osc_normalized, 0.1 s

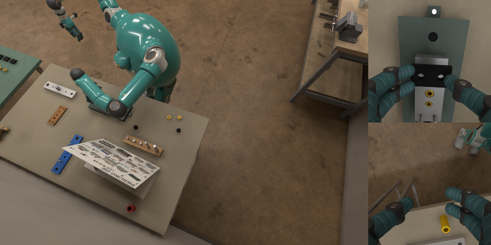R 290 -368 1069, 0 0 -100, -34 94 0, 40, tips 0 -29 145, 12 28 146, -12 28 146. L 409 55 952, 0 1 -100, -87 -50 0, 36, tips 0 27 145, 12 -27 146, -12 -27 147. Base. Camera 337 903 1983, -23 -33 -92, -79 61 -2

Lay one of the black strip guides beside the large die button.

[0.000, 0.000, 0.000, 0.000, 0.000, 0.000, 0.36, 0.000, 0.000, 0.000, 0.000, 0.000, 0.000, 0.000, 0.000, 0.000, -0.003, -0.006, -0.001, 0.000, -0.007, 0.000, 0.66, 0.000, 0.000, 0.000, 0.000, 0.000, 0.000, 0.000, 0.000, 0.000, 0.000, 0.000, 0.000]
